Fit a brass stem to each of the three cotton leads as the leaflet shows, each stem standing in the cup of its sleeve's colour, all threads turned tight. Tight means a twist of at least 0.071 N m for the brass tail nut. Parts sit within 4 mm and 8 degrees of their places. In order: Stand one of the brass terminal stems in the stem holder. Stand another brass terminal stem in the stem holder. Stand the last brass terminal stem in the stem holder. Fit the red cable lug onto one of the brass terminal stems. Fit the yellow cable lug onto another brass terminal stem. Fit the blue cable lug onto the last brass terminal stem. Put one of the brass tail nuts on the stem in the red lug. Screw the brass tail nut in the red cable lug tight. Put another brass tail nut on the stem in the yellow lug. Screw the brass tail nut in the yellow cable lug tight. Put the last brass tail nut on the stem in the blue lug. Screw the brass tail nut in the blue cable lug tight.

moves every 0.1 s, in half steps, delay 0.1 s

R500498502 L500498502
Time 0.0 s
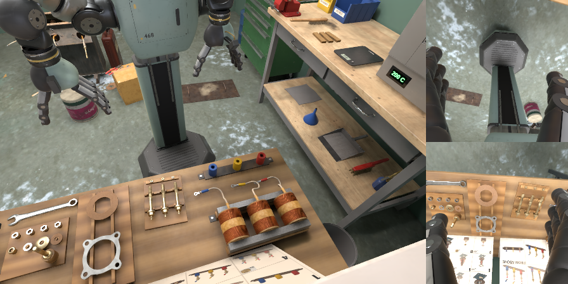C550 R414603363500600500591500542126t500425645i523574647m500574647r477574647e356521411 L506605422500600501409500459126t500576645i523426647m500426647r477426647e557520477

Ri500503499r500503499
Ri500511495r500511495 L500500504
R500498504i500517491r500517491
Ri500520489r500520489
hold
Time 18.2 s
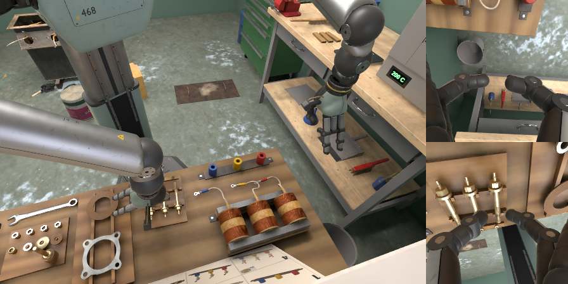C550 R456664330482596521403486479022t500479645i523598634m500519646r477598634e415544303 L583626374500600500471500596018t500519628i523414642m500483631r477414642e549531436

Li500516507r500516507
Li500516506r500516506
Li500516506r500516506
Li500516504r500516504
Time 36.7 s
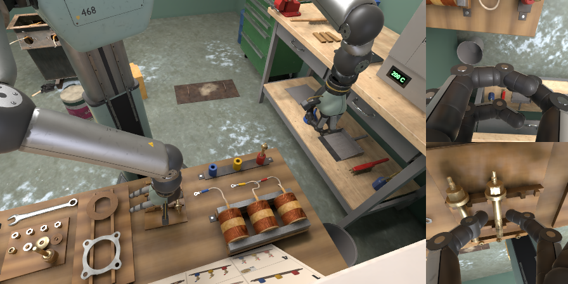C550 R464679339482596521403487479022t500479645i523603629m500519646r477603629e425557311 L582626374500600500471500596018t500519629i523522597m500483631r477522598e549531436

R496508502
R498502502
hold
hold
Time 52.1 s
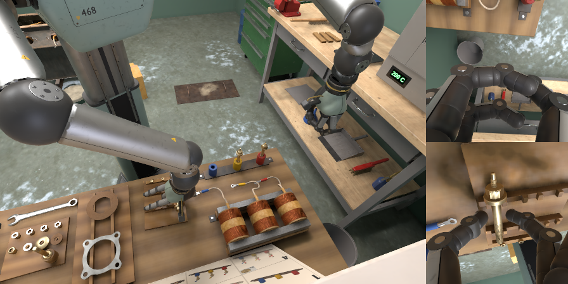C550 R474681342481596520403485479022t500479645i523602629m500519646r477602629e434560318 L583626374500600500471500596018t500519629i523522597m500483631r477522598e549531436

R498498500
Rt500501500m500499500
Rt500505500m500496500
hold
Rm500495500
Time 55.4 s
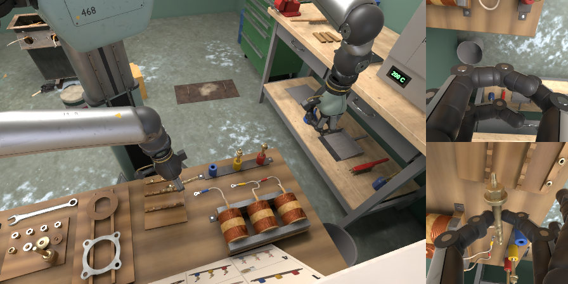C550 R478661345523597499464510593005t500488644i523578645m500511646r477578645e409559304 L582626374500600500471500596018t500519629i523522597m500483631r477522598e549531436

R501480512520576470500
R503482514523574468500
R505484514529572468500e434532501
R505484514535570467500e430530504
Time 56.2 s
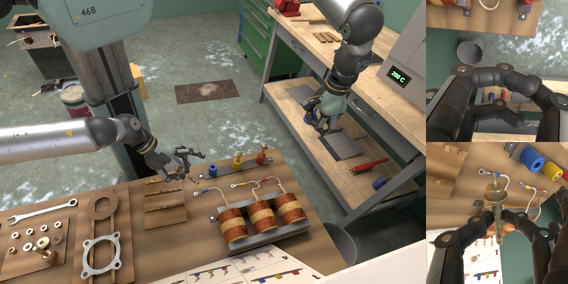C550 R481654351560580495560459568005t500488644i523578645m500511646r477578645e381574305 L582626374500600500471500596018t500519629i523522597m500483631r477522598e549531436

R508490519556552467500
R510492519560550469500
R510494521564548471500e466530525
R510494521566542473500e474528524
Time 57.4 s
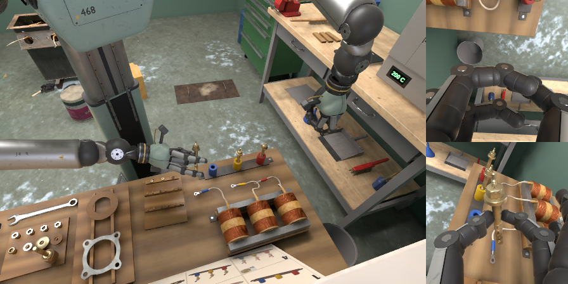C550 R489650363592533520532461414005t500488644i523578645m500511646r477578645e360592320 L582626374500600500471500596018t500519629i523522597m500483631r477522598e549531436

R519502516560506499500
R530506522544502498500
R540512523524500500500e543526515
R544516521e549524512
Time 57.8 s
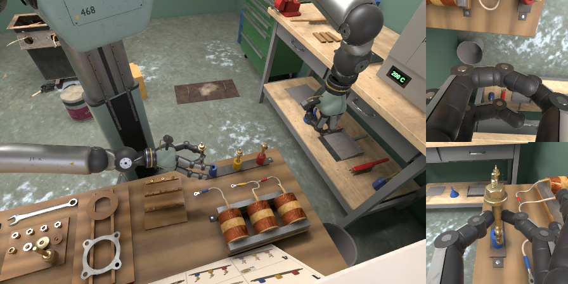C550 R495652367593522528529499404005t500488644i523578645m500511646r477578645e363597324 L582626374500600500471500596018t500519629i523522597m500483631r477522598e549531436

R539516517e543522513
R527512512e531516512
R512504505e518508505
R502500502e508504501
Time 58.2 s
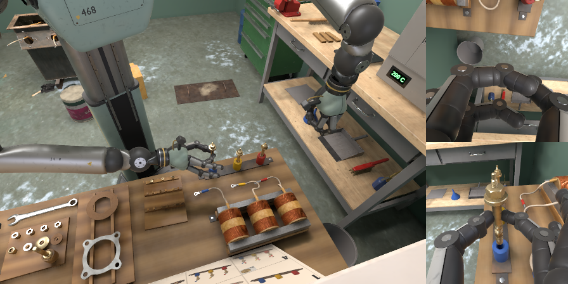C550 R502655370593522528529500404005t500488644i523578645m500511646r477578645e371602327 L583626374500600500471500596018t500519629i523522597m500483631r477522598e549531436

Re504502500
hold
R498500500
R498506502
R498512502500500498500
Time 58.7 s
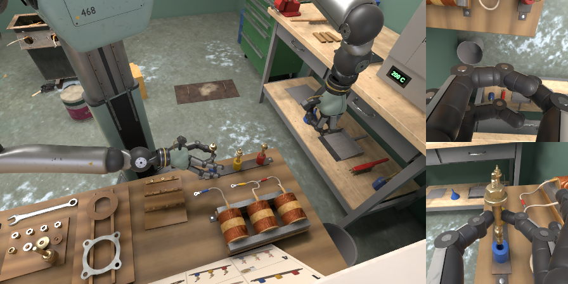C550 R503655370593522528529500404005t500488644i523578645m500511646r477578645e372602327 L582626374500600500471500596018t500519629i523522597m500483631r477522598e549531436

R498516502
R498520502
R498522502
R498526502
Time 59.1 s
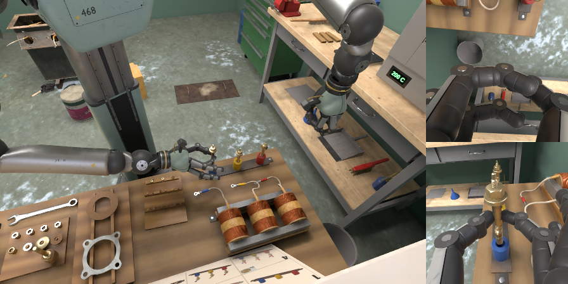C550 R503659370593522528529500404005t500488644i523578645m500511646r477578645e373604329 L582626374500600500471500596018t500519628i523522597m500483631r477522598e549531436

R498530502
R498532500
R498530500
R498526500e515506509
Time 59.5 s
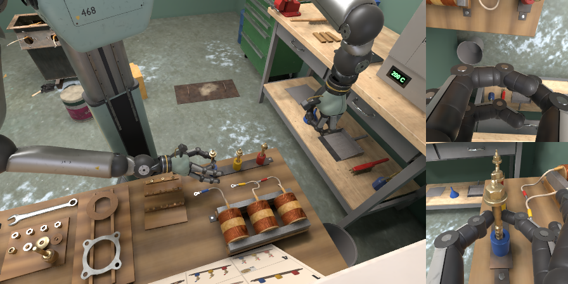C550 R503666370594521528529500404005t500488644i523578645m500511646r477578645e374606331 L582626374500600500471500596018t500519629i523522597m500483631r477522598e549531436

R498520502e514504505
R498512502
R496506500498500500500
hold
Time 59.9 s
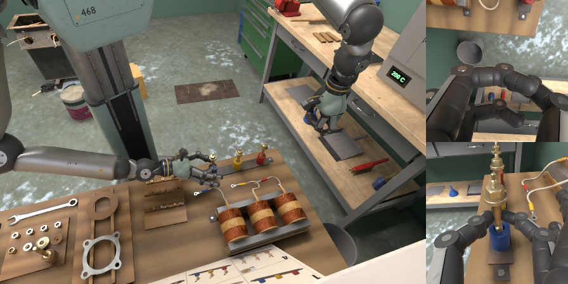C550 R503671370594521528529500404005t500488644i523578645m500511646r477578645e377608333 L582626374500600500471500596018t500519629i523522597m500483631r477522598e549531436

hold
hold
Rt500514493m500475487
Rt500505498m500491497
Rt500499500m500500501
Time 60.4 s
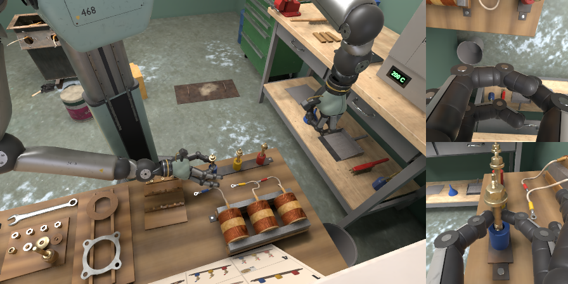C550 R503671370594522528529499404006t500488644i523578645m500511646r477578645e377608333 L582626374500600500471500596018t500519629i523522597m500483631r477522598e549531436

Rm500501500
hold
Rt500499500m500500499
Rt500497500i500502499m500502499r500502499
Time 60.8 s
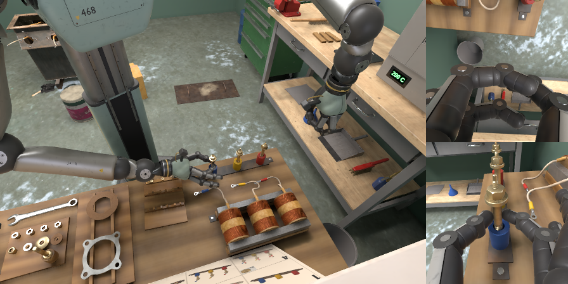C550 R502671370594522528529499404010t500487644i523578645m500514647r477578645e376608333 L582626374500600500471500596018t500519629i523522597m500483631r477522598e549531436

Rt500493500i500509495m500505499r500509495
Rt500493500i500514493m500506499r500514493
Rt500495500i500518490m500504500r500518490
Ri500513492r500513492
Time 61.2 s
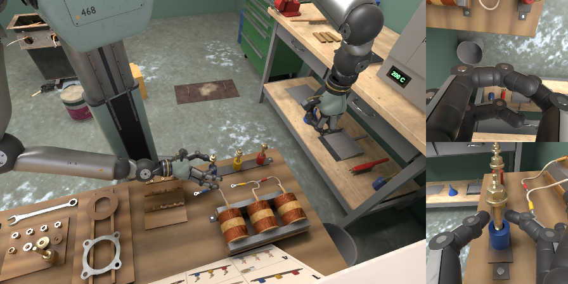C550 R502671370594522528529499404020t500481644i523587640m500518646r477587640e376608333 L582626374500600500471500596018t500519629i523522597m500483631r477522598e549531436

Ri500511492r500511492
hold
Rt500500501i500507494r500507494
Ri500504496r500504496
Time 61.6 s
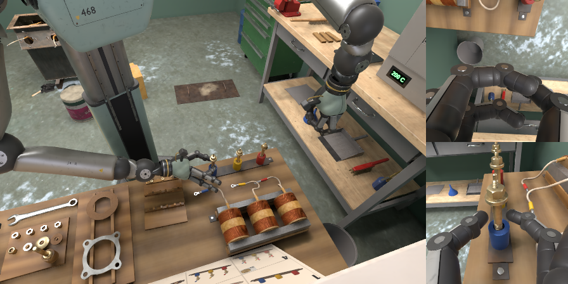C550 R502671370594522528529499404022t500480644i523600632m500519646r477600632e376608333 L582626374500600500471500596018t500519629i523522597m500483631r477522598e549531436

Rr500502498
hold
R496498500 L496498502
R480494496 L490500499500500498500
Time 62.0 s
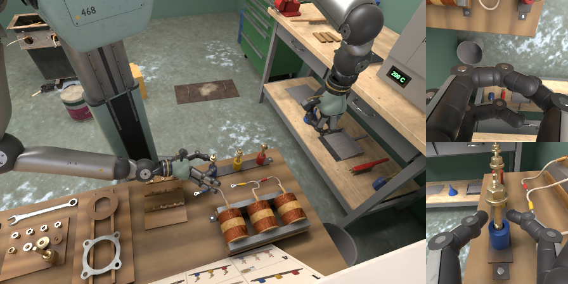C550 R502671370594522528529499404022t500479645i523602629m500519646r477602629e376608333 L582626374500600500471500596018t500519628i523522597m500483631r477522598e549531436

R461488491 L482500495502500498500
R453476488494492500500 L475502494
R455466486486484503500 L471504492502500498500e495494488
R461456483476474506500 L469506490504500498500e495494486
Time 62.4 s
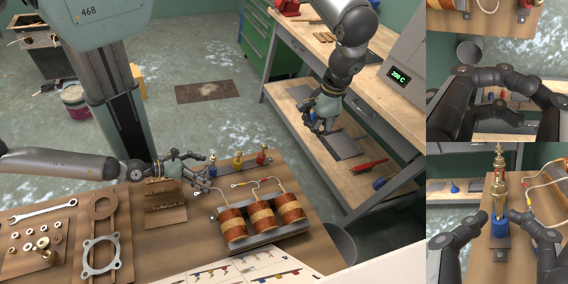C550 R495667368592524531533496406022t500480645i523602629m500519646r477602629e371604330 L579627373501600501471499596018t500519629i523522597m500483631r477522598e549531436

R463448487469464509500 L465504489504500498500e495504484
R461446487465460511500 L461508489504500498500e495508484
R457452487463460511500 L459510489504500498500e492504481
R451462488463458511500 L453508488504500498500e490496477
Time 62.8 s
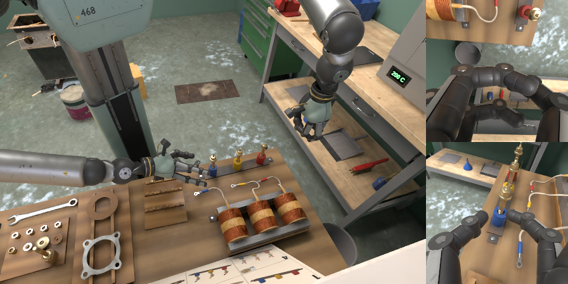C550 R486657365580538546556478420022t500480645i523602629m500519646r477602629e367589316 L571629370503600504471497596018t500519629i523522597m500483631r477522598e548531434

R445472488463458511500 L449506486504500496500e488492473
R441482485463458511500 L445510484506500496500e483496463
R437490485463458513500 L447516484506500496500
R435492485463458513500 L451520484506500496500
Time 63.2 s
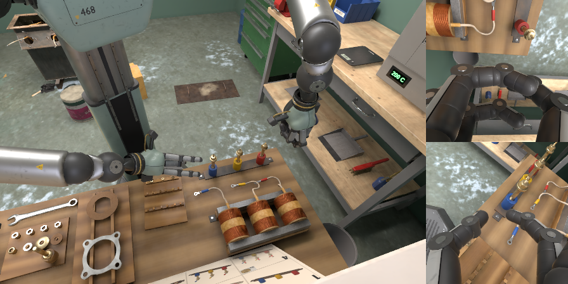C550 R474653362561558553578464449022t500480645i523602629m500519646r477602629e365574307 L561631366506600508471494596018t500519629i523522597m500483631r477522598e546529429

R435492487461458513500 L455526486506500498500
R435494489463458513500 L465534491504500498500
R435494489463458513500 L473538494
R435496489463458513500e523462484 L482540497
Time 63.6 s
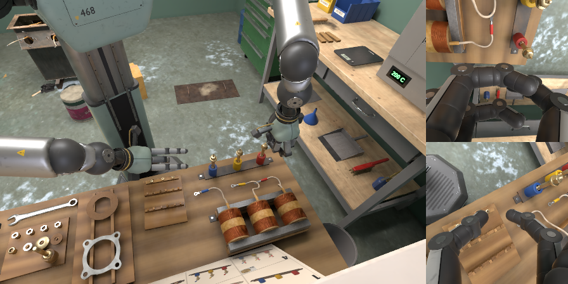C550 R459652359540577550591462486022t500480645i523602629m500519646r477602629e366564302 L552638363508599511471491595018t500519628i523522597m500483631r477522598e542533422

R435494489461458511500e525464486 L490540499
R435494489461458511500 L494538502
R435494491463458513500 L498534502
R437496493463460513500 L498532504
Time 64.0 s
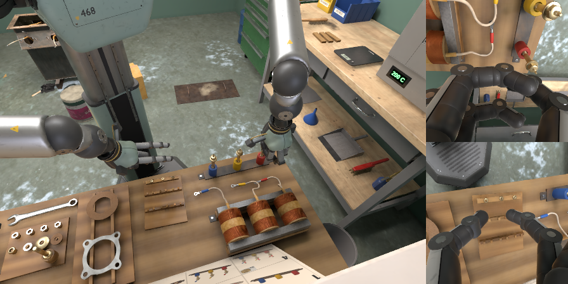C550 R444651356520592535592471524022t500480645i523602629m500519646r477602629e368557300 L550647363508599511471491595018t500519629i523522597m500483631r477522598e541538419

R441496493465462511500 L500528502
R447496492469466511500 L500526502
R453496494471470510500 L500524502
R461498495477476508500 L498520504
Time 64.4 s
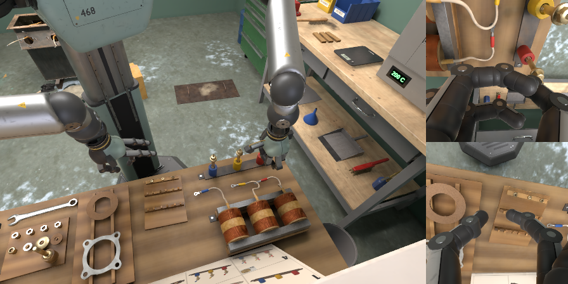C550 R432650353506599515584487553022t500480645i523602629m500519646r477602629e374554299 L550653362508599511471492595018t500519629i523522597m500483631r477522598e540543418

R468498497480480506500 L498516504
R474498498484486505500 L500512502
R480498500488488505500 L500510502
hold
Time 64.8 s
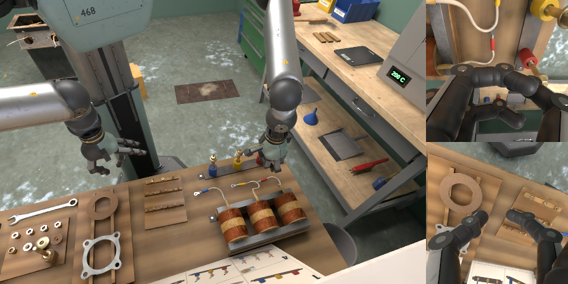C550 R425650352501600502576498565022t500480645i523602629m500519646r477602629e380554298 L550657362508599511471492595018t500519629i523522597m500483631r477522598e539546417

hold
L498498502
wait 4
R500500504 L500500504
hold
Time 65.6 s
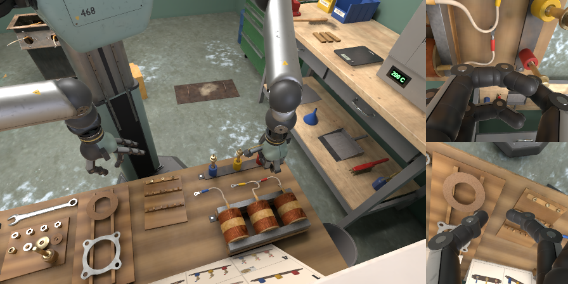C550 R424650352500600501574499567022t500480645i523602629m500519646r477602629e381554298 L550657362508599511471492595018t500519629i523522597m500483631r477522598e539546417

L500498504
hold
hold
L500518504500498500500
L502538504500496500500
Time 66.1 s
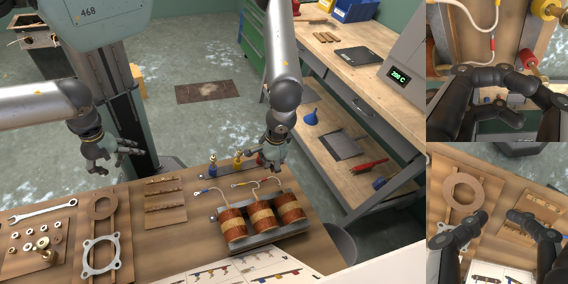C550 R424650352500600501574499567022t500480645i523602629m500519646r477602629e382554298 L550657363508599511471492595018t500519629i523522597m500483631r477522598e539546417

L504552504500496500500
L506558502500494500500
L504560504500494500500
L504558504498494500500
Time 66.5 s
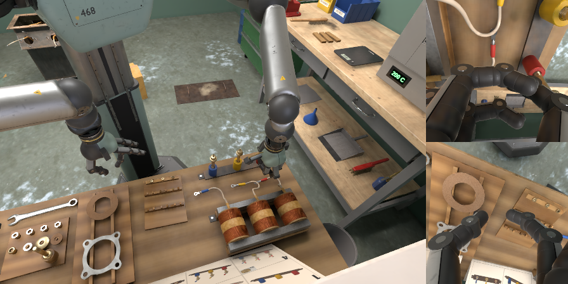C550 R425650352500600501574499567022t500480645i523602629m500519646r477602629e382554298 L551668363507599512467491594018t500519629i523522597m500483631r477522598e536554415

L502554506
L500548504
L500542502
L500536502500500498500
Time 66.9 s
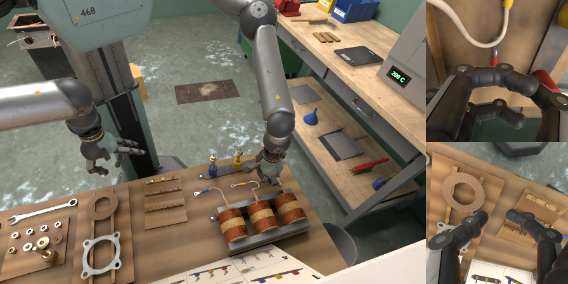C550 R424650352500600501574499567022t500480645i523602629m500519646r477602629e382554298 L552680363506599512465491593018t500519629i523522597m500483631r477522598e531564412

L500530504
L498526502
L498518502
L498512502
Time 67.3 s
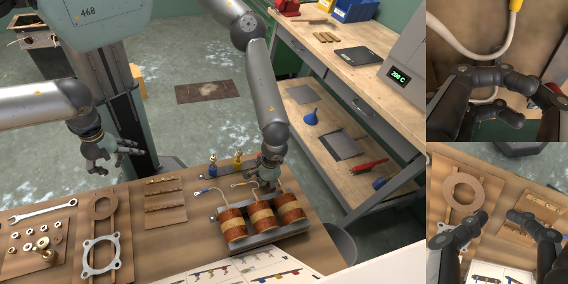C550 R424650352500600501574499567022t500480645i523602629m500519646r477602629e382554298 L552688363507599512465491593018t500519629i523522597m500483631r477522598e525570409

hold
L498500504
hold
hold
Lt500496505m500506502
